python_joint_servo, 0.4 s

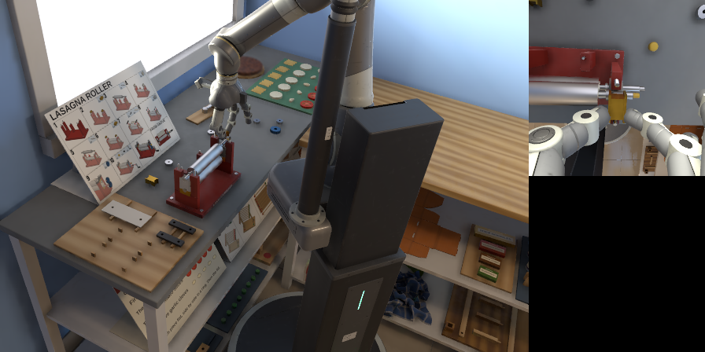R joints 13 7 50 128 -25 55 78, 388 214 1034, 4 -2 -100, 65 -76 4, 14, tips 0 -20 175, 30 99 175, 0 18 178, -30 95 176. Torso joints 778. Base. Camera -822 657 1870, 71 -35 -62, -38 -92 8
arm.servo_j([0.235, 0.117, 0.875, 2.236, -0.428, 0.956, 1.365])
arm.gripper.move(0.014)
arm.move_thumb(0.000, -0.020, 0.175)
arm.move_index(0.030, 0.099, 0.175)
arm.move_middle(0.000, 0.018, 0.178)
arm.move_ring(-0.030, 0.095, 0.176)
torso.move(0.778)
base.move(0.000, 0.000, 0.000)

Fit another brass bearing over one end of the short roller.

arm.servo_j([0.224, 0.137, 0.870, 2.244, -0.441, 0.934, 1.392])
arm.gripper.move(0.000)
arm.move_thumb(0.000, 0.003, 0.165)
arm.move_middle(0.000, -0.016, 0.160)
arm.move_ring(-0.030, 0.094, 0.176)
